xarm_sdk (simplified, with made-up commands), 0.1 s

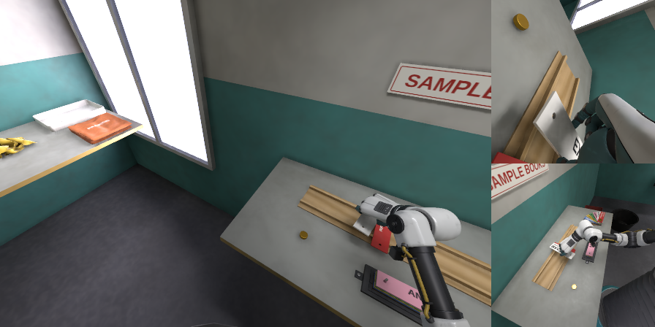R 528 -358 90, 41 -32 -85, 63 77 1, 29, tips 15 16 124, 15 75 125, 6 44 64, -10 42 57, -22 41 52. Base. Camera 80 7 662, 76 11 -64, 14 -99 0
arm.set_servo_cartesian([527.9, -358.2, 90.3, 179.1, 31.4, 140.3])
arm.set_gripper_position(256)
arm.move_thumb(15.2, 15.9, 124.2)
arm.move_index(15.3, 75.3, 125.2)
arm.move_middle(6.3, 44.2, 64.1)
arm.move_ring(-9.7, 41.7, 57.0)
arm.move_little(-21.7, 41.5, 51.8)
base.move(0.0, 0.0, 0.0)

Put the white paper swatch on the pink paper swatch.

arm.set_servo_cartesian([498.7, -365.5, 91.9, 179.0, 32.0, 129.8])
arm.set_gripper_position(122)
arm.move_thumb(16.2, 34.2, 121.1)
arm.move_index(17.1, 58.0, 121.9)
arm.move_middle(6.3, 45.0, 62.6)
arm.move_ring(-10.6, 42.4, 55.8)
arm.move_little(-21.5, 42.0, 50.8)
base.move(0.0, -0.1, 0.0)
